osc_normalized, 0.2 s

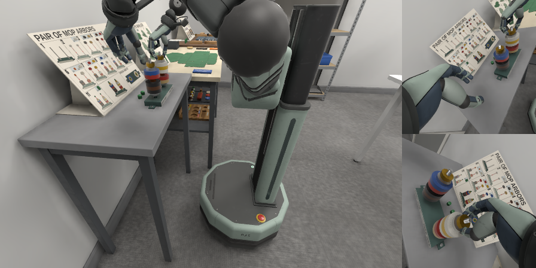R 441 -53 978, 1 1 -100, 87 49 1, 21, tips 6 22 103, 21 55 105, 5 56 105, -8 35 47. L 407 260 1036, -15 -30 -94, -91 42 1, 44, tips 13 -11 104, 20 -68 106, 5 -68 105, -8 -34 55. Base. Camera 174 743 1150, 9 -81 -57, -99 -11 0

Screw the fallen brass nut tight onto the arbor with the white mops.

[0.000, 0.000, 0.000, 0.000, 0.000, 0.000, 0.50, -0.074, -0.108, 0.026, 0.014, 0.057, 0.013, 0.006, 0.050, 0.013, 0.000, -0.008, 0.003, 0.000, 0.000, 0.000, 0.000, 0.000, 0.000, -0.09, 0.000, 0.000, 0.000, 0.000, 0.000, 0.000, 0.000, 0.000, 0.000, 0.000, 0.000, 0.000, 0.000, 0.000, 0.000]
